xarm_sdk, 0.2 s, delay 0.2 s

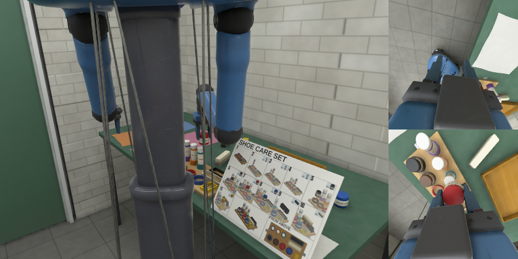R 454 -126 193, 17 4 -99, 26 -96 0, 49. L 564 347 182, 0 0 -100, 62 -78 0, 51. Base. Camera -823 -110 680, 94 2 -33, 1 -100 -3
right.set_servo_cartesian([454.1, -125.6, 192.7, 179.7, -9.9, 15.4])
right.set_gripper_position(443)
left.set_servo_cartesian([564.0, 346.6, 182.1, 179.9, 0.0, 38.3])
left.set_gripper_position(460)
base.move(0.0, 0.0, 0.0)

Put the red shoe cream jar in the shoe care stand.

right.set_servo_cartesian([400.0, -66.2, 184.4, 180.1, -10.0, 28.3])
right.set_gripper_position(355)
left.set_servo_cartesian([564.1, 346.5, 182.1, 179.9, 0.0, 38.3])
base.move(-0.1, -0.1, 0.0)
